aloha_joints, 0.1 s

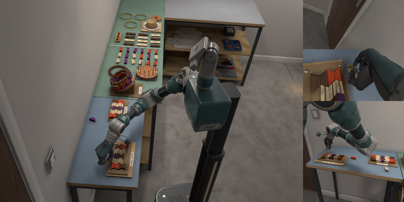R joints 34 26 -50 97 34 -63 15, 544 6 61, 0 2 -100, 81 58 1, 6, tips 18 31 107, 18 61 108, 6 45 63, -10 42 57, -22 41 51. Torso joints 826. Base. Camera 570 1023 1433, -18 -72 -67, -98 20 5
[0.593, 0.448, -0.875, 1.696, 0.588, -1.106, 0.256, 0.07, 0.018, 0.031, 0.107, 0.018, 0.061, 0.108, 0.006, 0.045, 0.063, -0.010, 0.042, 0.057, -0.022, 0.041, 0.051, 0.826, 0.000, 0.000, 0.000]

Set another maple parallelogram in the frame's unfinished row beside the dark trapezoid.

[0.436, 0.434, -0.843, 1.896, 0.268, -1.285, 0.638, 0.00, 0.018, 0.036, 0.103, 0.020, 0.053, 0.104, 0.006, 0.045, 0.063, -0.010, 0.042, 0.057, -0.021, 0.042, 0.051, 0.826, 0.000, 0.000, 0.000]
